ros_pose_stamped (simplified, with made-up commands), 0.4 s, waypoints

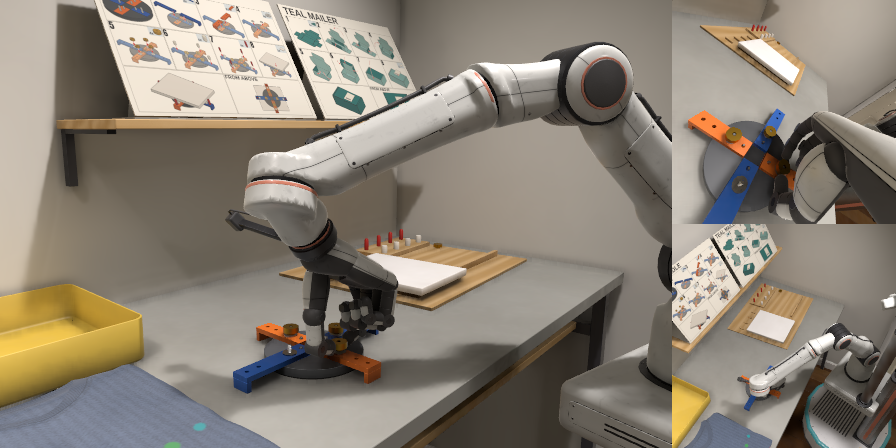R 368 462 27, 0 0 -100, 22 -97 0, 16, tips 23 39 154, 28 89 156, 9 63 98, -14 59 88, -30 58 80. Base. Camera -263 913 358, 81 -56 -18, -57 -82 0
pose: {position: {x: 0.3675, y: 0.4620, z: 0.0266}, orientation: {x: 0.994, y: 0.112, z: -0.001, w: 0.000}}
gripper: {position: 0.0159}
thumb: {thumb_x: 0.0232, thumb_y: 0.0392, thumb_z: 0.1545}
index: {index_x: 0.0278, index_y: 0.0893, index_z: 0.1562}
middle: {middle_x: 0.0094, middle_y: 0.0635, middle_z: 0.0978}
ring: {ring_x: -0.0138, ring_y: 0.0593, ring_z: 0.0884}
little: {little_x: -0.0304, little_y: 0.0580, little_z: 0.0800}
base: {forward: 0.0000, left: 0.0000, turn_left: 0.000}

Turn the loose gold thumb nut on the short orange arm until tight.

pose: {position: {x: 0.3674, y: 0.4619, z: 0.0266}, orientation: {x: 0.994, y: 0.112, z: -0.002, w: 0.000}}
gripper: {position: 0.0022}
thumb: {thumb_x: 0.0105, thumb_y: 0.0494, thumb_z: 0.1534}
index: {index_x: 0.0395, index_y: 0.0801, index_z: 0.1552}
middle: {middle_x: 0.0094, middle_y: 0.0635, middle_z: 0.0971}
ring: {ring_x: -0.0139, ring_y: 0.0593, ring_z: 0.0886}
little: {little_x: -0.0300, little_y: 0.0580, little_z: 0.0800}
base: {forward: 0.0000, left: 0.0001, turn_left: 0.000}
